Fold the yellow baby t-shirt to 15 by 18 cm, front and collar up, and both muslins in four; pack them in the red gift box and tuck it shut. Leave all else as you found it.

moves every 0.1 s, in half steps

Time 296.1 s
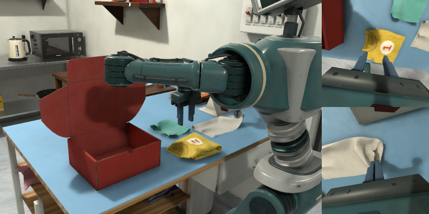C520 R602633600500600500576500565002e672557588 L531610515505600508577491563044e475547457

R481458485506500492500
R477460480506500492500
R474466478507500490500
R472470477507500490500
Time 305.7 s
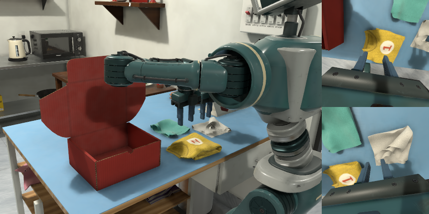C520 R557624564501600501575498566030e625562592 L531610515505600508577491563044e475547457

R524486521
R526492519
R526498519
R526500519499500502500
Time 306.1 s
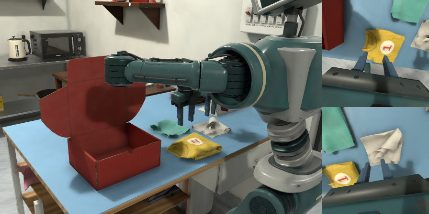C520 R564622569500600500575499566030e632560594 L531610515505600508577491563044e475547457

R527500520
R529500522
R527502520
R522502517
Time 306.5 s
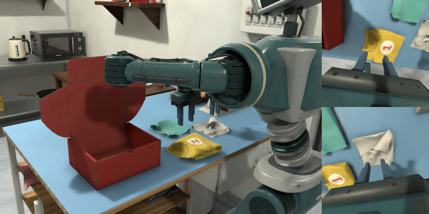C520 R569622573500600500575500566030e640560594 L531610515505600508577491563044e475547457

R517500514
R509500508
hold
R500500500
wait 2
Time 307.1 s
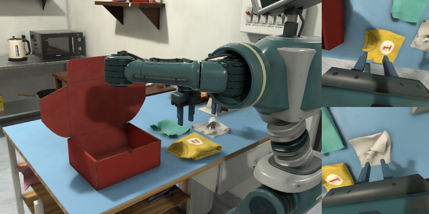C520 R571622575500600500576500566030e643559594 L531610515505600508577491563044e475547457

R504506501500504500500
R509512501500510500500
R513518502497514501500
R515524503496518502500
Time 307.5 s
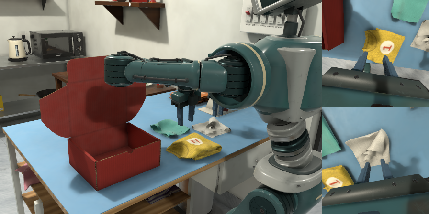C520 R573625576499600499581501559030e645560594 L531610515505600508577491563044e475547458

R515528503498520503500
R513528502499520502500
R511528502498520503500
R509528501498520503500
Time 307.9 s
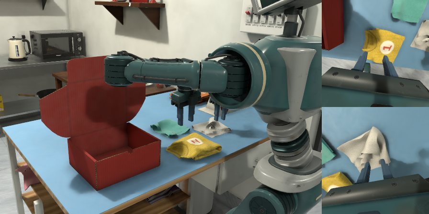C520 R576631576497600497589504546030e649563593 L531610515505600508577491563044e475547458

R506528502499512502500
R503530502500506500500
R503530502
R504528501
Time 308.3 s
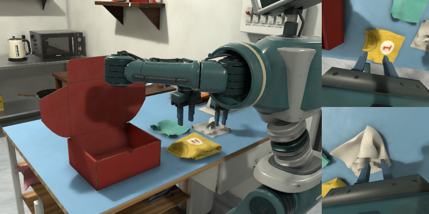C520 R577638576497600497591504541030e650566592 L531610515505600508577491563044e475547458

R502524501
R500518500
R501510498
hold
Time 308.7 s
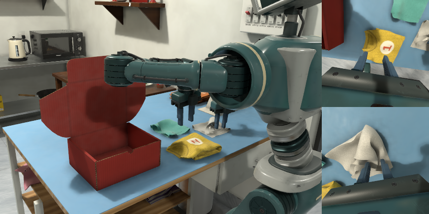C520 R577641576496600497591504541030e650568592 L531610515505600508577491563044e475547458

R500500500
hold
R500500500500500500490
R496500499500500500490
R494500498499500502490
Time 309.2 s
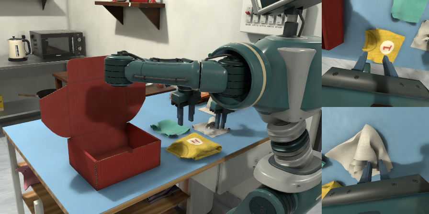C520 R577641576496600497591505541016e650568592 L531610515505600508577491563044e475547458

R492500497499500502480
R492500497
hold
hold
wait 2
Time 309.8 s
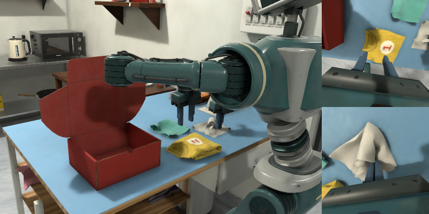C520 R576641575496600497591505541002e649568592 L531610515505600508577491563044e475547458

hold
R500496500
R500486500501502498500
R500476500502504497500
R498470499503506495500
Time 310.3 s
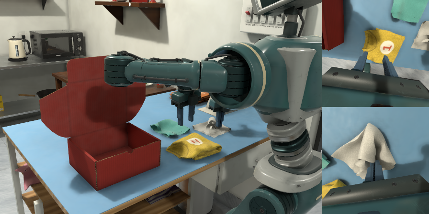C520 R576638576497600498592504540002e649567592 L531610515505600508577491563044e475547458

R496472499503506495500
R494472501502508497500
R494474501502514494500
R493478503500522493500
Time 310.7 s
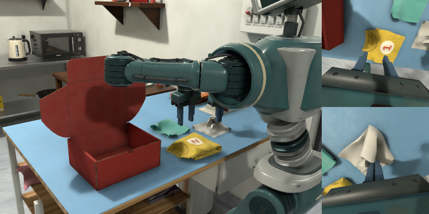C520 R575632576500600500594500535002e646565593 L531610515505600508577491563044e475547458

R489478502500526493500
R486478503498528492500
R483480503498528492500
R482482505501530491500
